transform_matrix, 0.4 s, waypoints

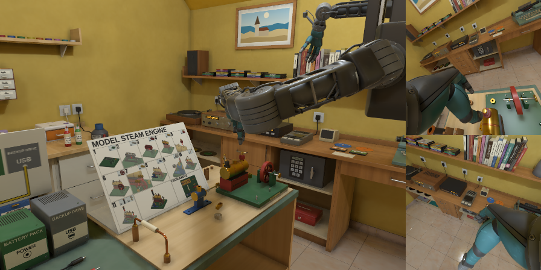R 492 -417 559, 36 33 -87, 4 -94 -34, 96, tips 15 -12 123, 21 106 124, 4 106 125, -13 107 122. L 497 145 208, -11 -1 -99, -42 91 3, 30, tips 15 -16 124, 15 -78 125, 6 -43 74, -10 -40 66. Base. Camera -122 1103 503, 64 -73 -24, -75 -66 1
right matrix: 0.933 0.039 0.358 0.492 -0.089 -0.939 0.333 -0.417 0.349 -0.342 -0.872 0.559; gripper: 0.096; thumb: 0.015 -0.012 0.123; index: 0.021 0.106 0.124; middle: 0.004 0.106 0.125; ring: -0.013 0.107 0.122
left matrix: -0.901 -0.420 -0.108 0.497 -0.421 0.907 -0.012 0.145 0.103 0.035 -0.994 0.208; gripper: 0.030; thumb: 0.015 -0.016 0.124; index: 0.015 -0.078 0.125; middle: 0.006 -0.043 0.074; ring: -0.010 -0.040 0.066
base: 0.000 0.000 0.000

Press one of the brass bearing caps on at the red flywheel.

right matrix: 0.933 0.039 0.359 0.492 -0.089 -0.939 0.333 -0.417 0.349 -0.343 -0.872 0.559
left matrix: -0.987 -0.066 -0.149 0.527 -0.069 0.998 0.014 0.159 0.147 0.024 -0.989 0.220; thumb: 0.014 -0.016 0.124; ring: -0.010 -0.040 0.065
